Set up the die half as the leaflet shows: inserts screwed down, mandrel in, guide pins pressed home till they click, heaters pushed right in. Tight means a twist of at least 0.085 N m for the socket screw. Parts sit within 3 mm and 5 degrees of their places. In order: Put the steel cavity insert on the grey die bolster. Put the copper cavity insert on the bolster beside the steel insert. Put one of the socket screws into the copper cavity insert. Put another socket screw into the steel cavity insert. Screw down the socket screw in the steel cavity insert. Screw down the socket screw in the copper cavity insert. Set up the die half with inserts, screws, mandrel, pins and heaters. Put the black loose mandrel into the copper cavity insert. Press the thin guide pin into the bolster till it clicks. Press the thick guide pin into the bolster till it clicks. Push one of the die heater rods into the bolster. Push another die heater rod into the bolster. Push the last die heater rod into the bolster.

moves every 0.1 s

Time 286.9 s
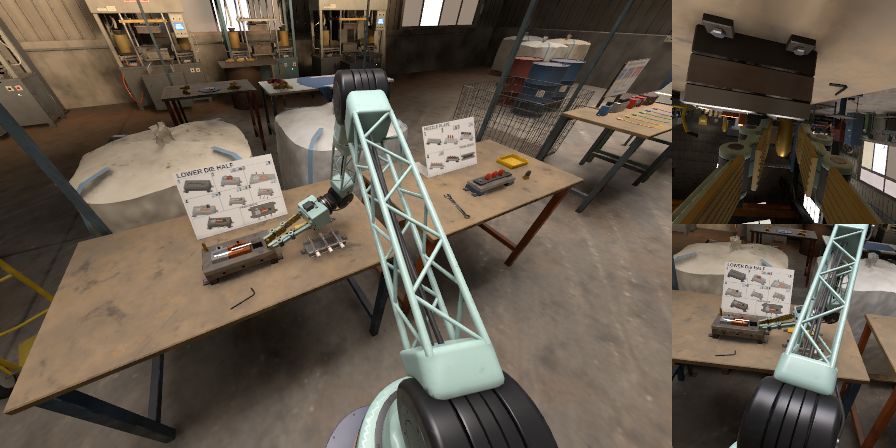C542 R437669411421524443559500419031e513542409

hold
hold
R506492504
R514485508501499498500
R524483508507494494500
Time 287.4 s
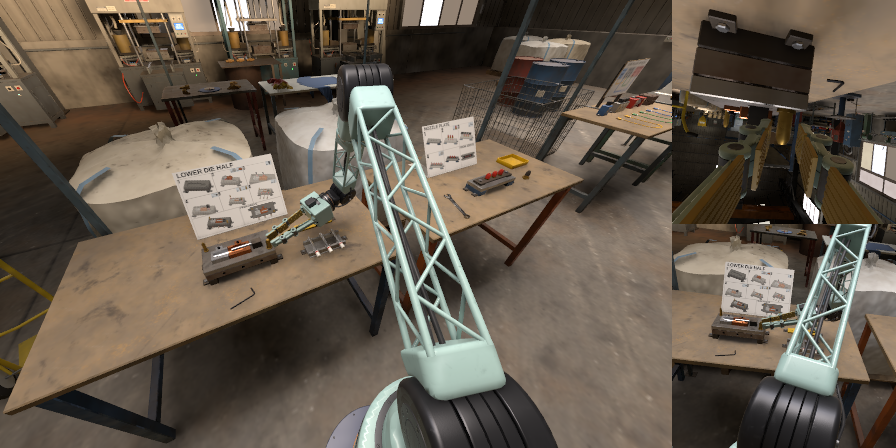C542 R441665413423526443560500420031e515539408

R529488506514488489500
R529496500519483486500
R527503497522480484500
R525507495524478484500
